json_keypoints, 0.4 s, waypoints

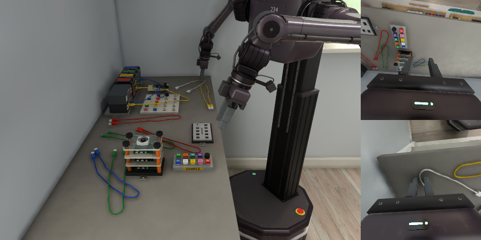R 67 -608 25, 12 -7 -99, 50 87 0, 16. L 555 292 249, 34 -17 -93, 47 88 1, 40. Base. Camera 989 882 640, -40 -79 -47, -88 47 -3
{"right": {"points": [52.4, -599.6, 143.5, 58.2, -624.0, 24.7, 76.2, -592.5, 24.7]}, "left": {"points": [515.2, 312.9, 360.0, 569.6, 318.9, 249.1, 541.2, 265.8, 248.6]}, "base": [0.0, 0.0, 0.000]}

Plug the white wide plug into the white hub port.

{"right": {"points": [79.1, -567.4, 188.9, 100.1, -596.3, 72.0, 110.6, -550.2, 72.0]}, "left": {"points": [514.6, 314.0, 360.1, 569.0, 319.8, 249.1, 540.6, 266.7, 248.7]}, "base": [0.1, 0.0, 0.000]}
